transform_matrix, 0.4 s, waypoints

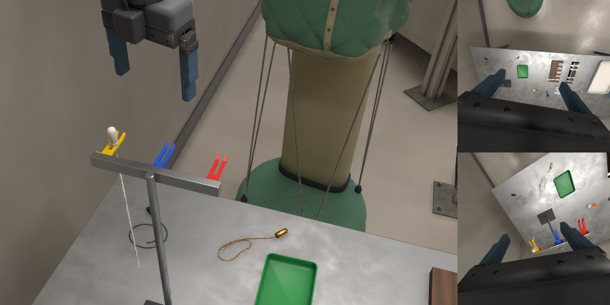R 852 -7 442, 0 0 -100, 7 100 0, 103. L 586 262 548, 0 0 -100, 0 100 0, 110. Camera 1313 340 834, -65 -33 -68, -45 89 1
right matrix: -0.997 0.074 0.001 0.852 0.074 0.997 -0.002 -0.007 -0.001 -0.002 -1.000 0.442; gripper: 0.103
left matrix: -1.000 0.000 -0.001 0.586 0.000 1.000 -0.001 0.262 0.001 -0.001 -1.000 0.548; gripper: 0.110

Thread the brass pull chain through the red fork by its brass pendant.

right matrix: -0.980 0.199 0.004 0.798 0.199 0.980 0.001 0.044 -0.004 0.002 -1.000 0.340; gripper: 0.074
left matrix: -1.000 0.000 0.000 0.586 0.000 1.000 0.000 0.262 0.000 0.000 -1.000 0.548
